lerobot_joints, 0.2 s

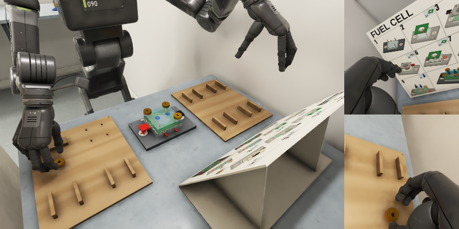R joints 16 19 -6 111 -1 -94 36, 471 -313 36, 0 0 -100, 86 -51 0, 36, tips 15 21 124, 24 72 125, 6 72 125, -10 40 66, -21 39 59. L joints 66 23 -37 81 25 -100 44, 618 224 235, 0 0 -100, -94 -33 0, 96, tips 15 12 123, 21 -106 124, 4 -106 125, -13 -107 122, -28 -105 102. Torso joints 356. Base. Camera 889 -249 446, -63 45 -64, 56 83 3
{"right_j1.pos": 15.6, "right_j2.pos": 19.2, "right_j3.pos": -5.6, "right_j4.pos": 110.6, "right_j5.pos": -1.0, "right_j6.pos": -93.6, "right_j7.pos": 36.3, "right_grip.pos": 37, "right_thumb_x.pos": 14.6, "right_thumb_y.pos": 21.3, "right_thumb_z.pos": 124.0, "right_index_x.pos": 23.6, "right_index_y.pos": 72.3, "right_index_z.pos": 125.1, "right_middle_x.pos": 6.2, "right_middle_y.pos": 72.1, "right_middle_z.pos": 125.0, "right_ring_x.pos": -9.8, "right_ring_y.pos": 40.3, "right_ring_z.pos": 65.7, "right_little_x.pos": -21.0, "right_little_y.pos": 39.1, "right_little_z.pos": 59.4, "left_j1.pos": 66.2, "left_j2.pos": 23.3, "left_j3.pos": -37.0, "left_j4.pos": 81.3, "left_j5.pos": 25.3, "left_j6.pos": -99.9, "left_j7.pos": 43.9, "left_grip.pos": 100, "left_thumb_x.pos": 15.1, "left_thumb_y.pos": 12.0, "left_thumb_z.pos": 123.1, "left_index_x.pos": 21.4, "left_index_y.pos": -106.0, "left_index_z.pos": 124.1, "left_middle_x.pos": 3.9, "left_middle_y.pos": -106.1, "left_middle_z.pos": 124.9, "left_ring_x.pos": -13.1, "left_ring_y.pos": -107.1, "left_ring_z.pos": 121.6, "left_little_x.pos": -28.0, "left_little_y.pos": -104.5, "left_little_z.pos": 102.1, "t1.pos": 356.3, "forward.pos": 0.0, "left.pos": 0.0, "turn_left.pos": 0.0}

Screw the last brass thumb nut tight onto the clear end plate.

{"right_j1.pos": 13.7, "right_j2.pos": 18.9, "right_j3.pos": -5.4, "right_j4.pos": 109.6, "right_j5.pos": -1.3, "right_j6.pos": -90.4, "right_j7.pos": 36.9, "right_grip.pos": 37, "right_thumb_x.pos": 14.5, "right_thumb_y.pos": 21.2, "right_thumb_z.pos": 123.8, "right_index_x.pos": 23.6, "right_index_y.pos": 72.2, "right_index_z.pos": 125.1, "right_middle_x.pos": 6.3, "right_middle_y.pos": 71.8, "right_middle_z.pos": 124.9, "right_ring_x.pos": -9.8, "right_ring_y.pos": 40.5, "right_ring_z.pos": 65.8, "right_little_x.pos": -21.4, "right_little_y.pos": 39.0, "right_little_z.pos": 58.7, "left_j1.pos": 66.2, "left_j2.pos": 23.3, "left_j3.pos": -37.0, "left_j4.pos": 81.3, "left_j5.pos": 25.3, "left_j6.pos": -99.9, "left_j7.pos": 43.9, "left_grip.pos": 100, "left_thumb_x.pos": 15.2, "left_thumb_y.pos": 11.7, "left_thumb_z.pos": 123.2, "left_index_x.pos": 21.3, "left_index_y.pos": -106.0, "left_index_z.pos": 124.3, "left_middle_x.pos": 3.9, "left_middle_y.pos": -106.1, "left_middle_z.pos": 124.9, "left_ring_x.pos": -13.0, "left_ring_y.pos": -106.2, "left_ring_z.pos": 121.5, "left_little_x.pos": -28.2, "left_little_y.pos": -104.9, "left_little_z.pos": 102.1, "t1.pos": 356.3, "forward.pos": 0.1, "left.pos": 0.1, "turn_left.pos": 0.0}
